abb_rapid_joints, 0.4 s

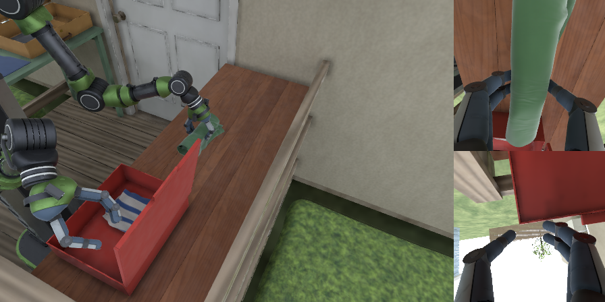R joints -14 28 110 -43 -90 -79, 721 -151 415, 81 13 -58, -10 99 8, 44, tips 0 -31 145, 12 30 147, -12 30 146. L joints 25 14 96 13 -73 161, 571 422 137, -2 0 -100, 100 9 -2, 43, tips 0 32 145, 12 -28 147, -12 -28 147. Torso joints 692. Base. Camera 1065 -295 973, -31 61 -73, 87 49 4
T_ROB_R: MoveAbsJ [-13.7,27.9,110.4,-43.2,-90.5,-79.2], vmax, fine, tool0;
T_ROB_R: g_MoveTo 43.5;
T_ROB_R: Set_thumb [0.0,-30.9,145.3];
T_ROB_R: Set_index [11.5,29.6,146.7];
T_ROB_R: Set_middle [-11.5,29.8,146.5];
T_ROB_L: MoveAbsJ [24.7,14.5,95.6,12.5,-73.0,161.1], vmax, fine, tool0;
T_ROB_L: g_MoveTo 42.8;
T_ROB_L: Set_thumb [0.0,31.9,145.0];
T_ROB_L: Set_index [11.5,-28.3,146.7];
T_ROB_L: Set_middle [-11.5,-27.7,146.7];
Set_torso [691.7];
Set_base [0.0,0.0,0.0];

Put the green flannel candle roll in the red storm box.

T_ROB_R: MoveAbsJ [-12.5,32.9,107.7,-38.0,-85.9,-100.8], vmax, fine, tool0;
T_ROB_R: Set_thumb [0.0,-31.1,145.3];
T_ROB_R: Set_index [11.5,29.8,146.7];
T_ROB_R: Set_middle [-11.5,30.0,146.4];
T_ROB_L: MoveAbsJ [18.5,14.4,106.8,16.9,-86.2,156.9], vmax, fine, tool0;
T_ROB_L: g_MoveTo 27.9;
T_ROB_L: Set_thumb [0.0,15.3,140.7];
T_ROB_L: Set_index [11.5,-15.6,143.4];
T_ROB_L: Set_middle [-11.5,-15.7,143.6];
Set_base [0.0,0.1,0.0];
